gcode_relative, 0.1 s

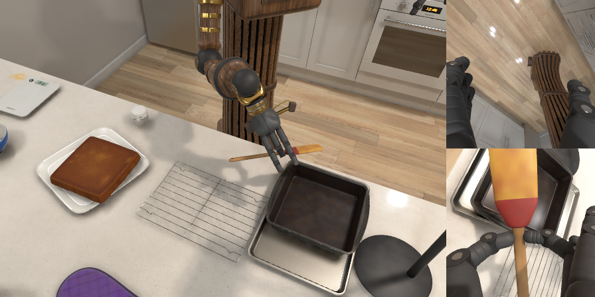R 647 -230 1073, 53 31 -79, 85 -28 45, 9, tips 0 -16 129, 23 89 140, 0 11 131, -23 77 145. L 436 370 1321, 0 0 -100, 0 -100 0, 126, tips 0 76 145, 23 -74 147, 0 -74 147, -23 -74 147. Camera 1218 -609 1818, -64 22 -74, 33 94 0

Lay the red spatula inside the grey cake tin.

T1 G91 G1 X18.9 Y15.1 Z-4.7 A-0.1 B-0.4 C2.2 S0.0
